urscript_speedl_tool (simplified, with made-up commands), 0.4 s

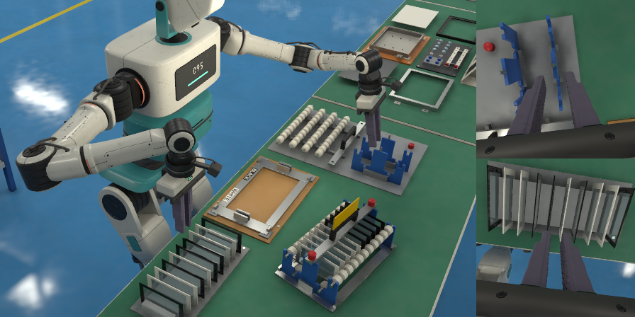R -107 942 1000, 0 100 0, -51 0 -86, 15. L 450 982 1437, 21 97 -12, -50 0 -86, 30. Base. Camera 1116, 2 60 80, 100 -3 0

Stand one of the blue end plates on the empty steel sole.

right: speedl(in_tool([0.000, 0.000, 0.000, 0.00, 0.00, 0.00]), a=5)
right: rq_move(225)
left: speedl(in_tool([0.034, -0.001, 0.093, 0.00, 0.00, 0.00]), a=5)
left: rq_move(196)
set_base([0.000, 0.000, 0.000])
